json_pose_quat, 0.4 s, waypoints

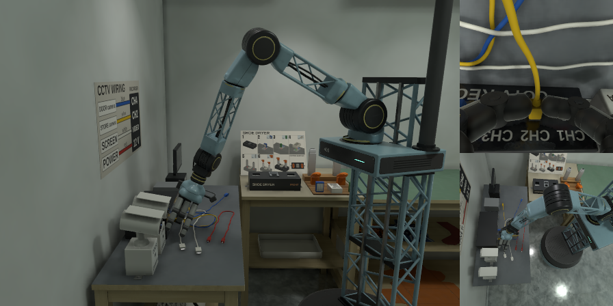R 772 -161 48, 43 -6 -90, 26 96 6, 8, tips 0 -16 157, 30 100 175, 0 15 159, -30 99 174. Camera 1002 1164 611, -31 -93 -21, -95 32 1
{"arm": {"position": [0.772, -0.161, 0.048], "rotation": [0.224, 0.135, 0.965, 0.000], "gripper": 0.008, "thumb": [0.000, -0.016, 0.157], "index": [0.030, 0.100, 0.175], "middle": [0.000, 0.015, 0.159], "ring": [-0.030, 0.099, 0.174]}}

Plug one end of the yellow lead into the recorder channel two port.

{"arm": {"position": [0.783, -0.164, 0.049], "rotation": [0.224, 0.119, 0.967, 0.004], "gripper": 0.000, "thumb": [0.000, -0.004, 0.149], "index": [0.030, 0.099, 0.175], "middle": [0.000, -0.007, 0.146], "ring": [-0.030, 0.095, 0.176]}}
